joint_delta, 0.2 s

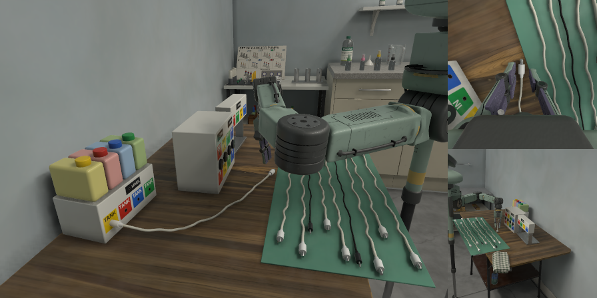R joints -24 89 84 122 -99 -85 31, 519 -286 816, -14 -16 -98, -77 64 1, 26. Torso joints 607. Base. Camera 759 629 1229, -8 -92 -37, -99 10 -4

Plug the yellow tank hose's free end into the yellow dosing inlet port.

R478482536498531519528500 B500500500
